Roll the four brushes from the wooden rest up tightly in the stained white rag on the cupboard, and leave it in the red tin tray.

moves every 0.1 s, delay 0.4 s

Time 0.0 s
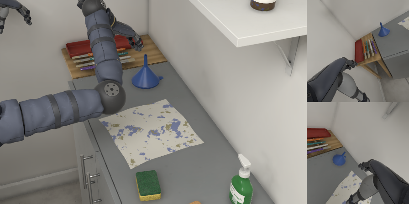C537 R476701592500600500577500563096t515488623i521606624m504606625r487607622l472604602e472685504 L372706645500600500423500437096t515512623i521394624m504394625r487393622l472396602e288704623

hold
R499502497 L502501497
R497504493500499500500 L505504492500501500500
R493509486500497500500 L512508483500503500500
R489515477500496500500 L519513473500505500500
R486521470500495500500 L524517466500506500500
R484524465500493500500 L527520462500506500500
R482525463500493500500 L529520460500506499500
R481525462500493500500 L529520460500507499500e535525502
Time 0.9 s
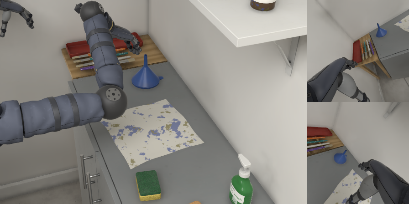C537 R473705586500600500575500566096t515488623i521606624m504606625r487607622l472604602e475689498 L377709638500600500420500440096t515512623i521394624m504394625r487393622l472396602e290705624

R481525463500493501500 L528521460500507499500
R482525463500493501500 L528521460500507500500
R482525463500493500500e499511459 L529521460500507500500
R482525463500493500500 L529521460500506500500
R483524465499493500500 L527520462500506499500
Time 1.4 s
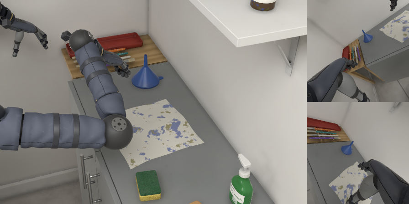C537 R464718566501600501566499575096t515488623i521606624m504606625r487607622l472604602e478700478 L392720618501600500413501450096t515512623i521394624m504394625r487393622l472396602e306715626

R484521469499494500500 L524518465500506499500
R488516476500496501500 L519514472500505500500
R492511484500497501500 L513509482500503500500
R496506492 L507505491
hold
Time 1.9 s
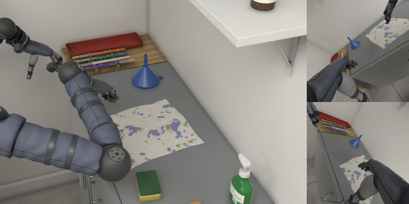C537 R455731547501600501556498583096t515488623i521606624m504606625r487607622l472604602e477706457 L408731597501600500408501461096t515512623i521394624m504394625r487393622l472396602e326727622

hold
hold
hold
hold
R500501500 L500501500
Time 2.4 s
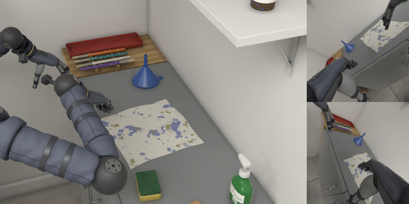C537 R453734542501600501554499584096t515488623i521606624m504606625r487607622l472604602e475707451 L412734593501600501407501463096t515512623i521394624m504394625r487393622l472396602e332729620

Re499496498 Le494496499
Re498493497 Le492493498
Re497492496 Le491492497
Re497493496 Le490492497
Re497491496 Le489490497
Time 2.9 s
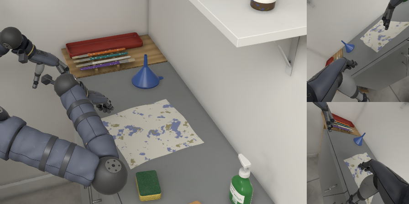C537 R453734542500600501554499584096t515488623i521606624m504606625r487607622l472604602e475706451 L412734593501600500407501463096t515512623i521394624m504394625r487393622l472396602e331729620

Re496490495 L500501500e488489496
Re496489495 Le488487495
Re495488495 Le487486495
Re495487495 Le487485495
Re495487496 Le488484495
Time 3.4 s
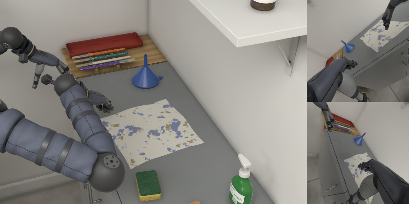C537 R453734542500600501554499584096t515488623i521606624m504606625r487607622l472604602e474701449 L412734593501600500407501463096t515512623i521394624m504394625r487393622l472396602e326723618

Re495487496 Le488484495
Re495487496 Le489483495
Re495487497 Le490484495
Re496487497 Le491485495
Re496488498 Le492485495
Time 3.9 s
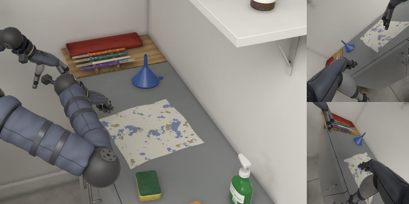C537 R453734542500600501554499584096t515488623i521606624m504606625r487607622l472604602e471694446 L412734592501600500407501463096t515512623i521394624m504394625r487393622l472396602e320715615

Re496489498 L500499500e493486496
R500499500e497491498 Le494488497
Re497492499 Le495490497
hold
Re499495499 L500499500e497494498
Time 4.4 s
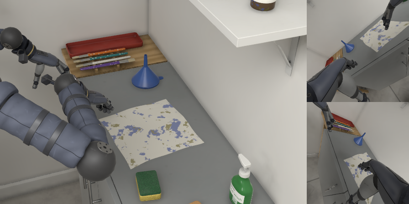C537 R453734542500600501554499584096t515488623i521606624m504606625r487607622l472604602e469688445 L412734592501600500407501463096t515512623i521394624m504394625r487393622l472396602e316706613

Le497495499
R500499500
hold
hold
hold
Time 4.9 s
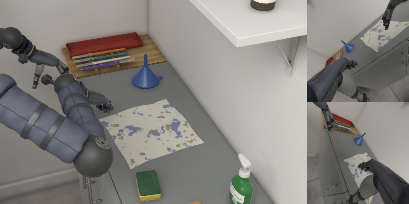C537 R453734542500600501554499584096t515488623i521606624m504606625r487607622l472604602e467684445 L412734593501600500407501463096t515512623i521394624m504394625r487393622l472396602e314702611

B503500496
B511500484
B523499466
R503501500 L503501501500501500500 B534498450
L506502501 B541498440
B544497436
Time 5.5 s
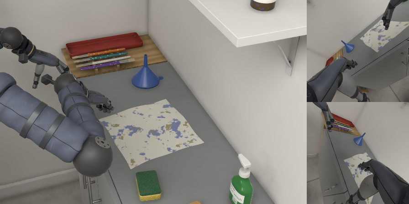C537 R454734542501600501555499584096t515488623i521606624m504606625r487607622l472604602e468684444 L413734592501600500407501464096t515512623i521394624m504394625r487393622l472396602e317702613

R501500499 B544497436
B540498443
B532499455
B521499468
R498499501 L497499500 B509500485
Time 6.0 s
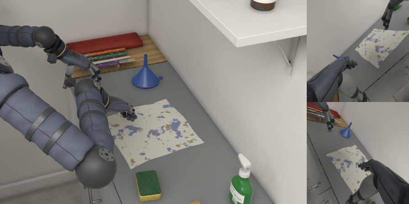C537 R478734531500600501571499571096t515488623i521606624m504606625r487607622l472604602e470684430 L449734589501600500401501485096t515512623i521394624m504394625r487393622l472396602e361702629

L495498500
hold
hold
R501500501
hold
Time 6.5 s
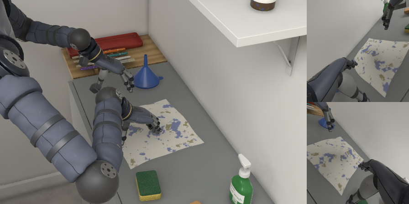C537 R491735522500600501579499561096t515488623i521606624m504606625r487607622l472604602e471684425 L469734583501600500400501497096t515512623i521394624m504394625r487393622l472396602e382702633

hold
hold
hold
R500505501500499500500t500507501i500493501m500492500r500493500l500495503 L499505499500499500500t500493501i500507501m500508500r500508500l500505503
R501512503499498501500t500512501i500488501m500488500r500488500l500491505 L500512497499498501500t500489501i500512501m500512500r500512500l500509505
